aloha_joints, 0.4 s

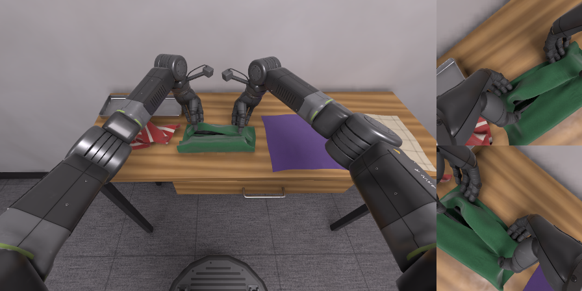R joints 73 14 -67 51 72 -81 30, 576 -70 859, -53 15 -83, 84 16 -51, 50, tips 15 15 124, 21 79 125, 4 79 125, -13 80 121, -28 82 109. L joints 66 6 -42 47 49 -90 23, 587 74 863, -54 -15 -83, -84 14 52, 50, tips 15 -14 125, 21 -79 126, 4 -80 125, -13 -80 121, -28 -81 109. Torso joints 295. Base. Head 0 50. Camera 90 0 1378, 61 0 -79, 0 -100 0
[1.155, 0.113, -0.735, 0.816, 0.861, -1.570, 0.409, 0.52, 0.015, -0.014, 0.125, 0.021, -0.079, 0.126, 0.004, -0.080, 0.125, -0.013, -0.080, 0.121, -0.028, -0.081, 0.109, 1.272, 0.240, -1.178, 0.898, 1.260, -1.405, 0.523, 0.52, 0.015, 0.015, 0.124, 0.021, 0.079, 0.125, 0.004, 0.079, 0.125, -0.013, 0.080, 0.121, -0.028, 0.082, 0.109, 0.295, 0.000, 0.000, 0.000, 0.000, 0.872]

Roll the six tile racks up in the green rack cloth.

[1.155, 0.116, -0.734, 0.829, 0.862, -1.579, 0.416, 0.52, 0.015, -0.014, 0.125, 0.021, -0.080, 0.126, 0.004, -0.080, 0.126, -0.013, -0.080, 0.121, -0.028, -0.082, 0.109, 1.277, 0.243, -1.175, 0.906, 1.262, -1.414, 0.528, 0.51, 0.015, 0.014, 0.124, 0.021, 0.079, 0.125, 0.004, 0.079, 0.125, -0.013, 0.080, 0.121, -0.028, 0.082, 0.110, 0.295, 0.000, 0.000, 0.000, 0.001, 0.872]
